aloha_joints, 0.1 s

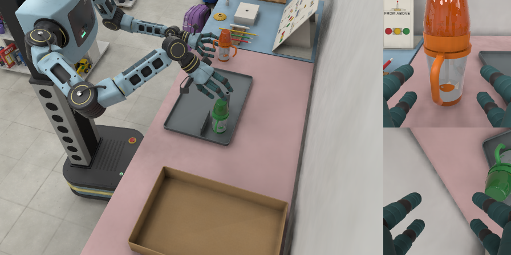R joints 74 44 -59 89 -129 77 75, 670 -247 273, 67 -1 -74, -60 59 -54, 58, tips 19 -37 131, 19 37 131, -19 37 131, -19 -37 131. L joints -3 23 -6 93 -132 7 -115, 604 278 60, 97 -17 -15, -17 -98 0, 76, tips 19 46 131, 19 -47 131, -19 -46 131, -19 46 131. Torso joints 718. Base. Camera 707 -1052 1060, -11 63 -77, 99 15 -1
[-0.049, 0.408, -0.108, 1.628, -2.311, 0.124, -2.012, 0.68, 0.019, 0.046, 0.131, 0.019, -0.047, 0.131, -0.019, -0.046, 0.131, -0.019, 0.046, 0.131, 1.294, 0.766, -1.024, 1.554, -2.254, 1.339, 1.303, 0.52, 0.019, -0.037, 0.131, 0.019, 0.037, 0.131, -0.019, 0.037, 0.131, -0.019, -0.037, 0.131, 0.718, 0.000, 0.000, 0.000]

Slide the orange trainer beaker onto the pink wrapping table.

[-0.232, 0.405, 0.004, 1.839, -2.333, 0.181, -1.995, 0.68, 0.019, 0.047, 0.131, 0.019, -0.046, 0.131, -0.019, -0.047, 0.131, -0.019, 0.046, 0.131, 1.294, 0.765, -1.024, 1.553, -2.254, 1.338, 1.303, 0.52, 0.018, -0.038, 0.131, 0.019, 0.037, 0.131, -0.019, 0.037, 0.131, -0.019, -0.037, 0.131, 0.718, 0.000, 0.000, 0.000]
